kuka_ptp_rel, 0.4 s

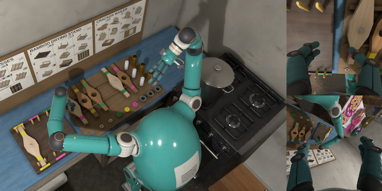R joints 169 53 -51 79 -37 93 154, 181 37 636, 0 67 -75, -64 58 51, 126, tips 0 -75 146, 12 74 147, -12 74 147. L joints 105 87 -80 99 -80 84 -53, 514 354 94, 0 0 -100, 3 -100 0, 75, tips 0 46 146, 12 -46 147, -12 -46 147. Torso joints 397. Base. Camera -300 628 1600, 36 -42 -83, -61 -78 13

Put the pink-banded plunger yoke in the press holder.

R: PTP_REL {A1 -0.38, A2 0.09, A3 -0.02, A4 0.45, A5 0.01, A6 -0.32, A7 0.02}
L: PTP_REL {A1 2.32, A2 -8.99, A3 -0.82, A4 -0.07, A5 -1.23, A6 -0.03, A7 9.09}
L: GRIP(75.3)
SET_torso({t1 1.6})
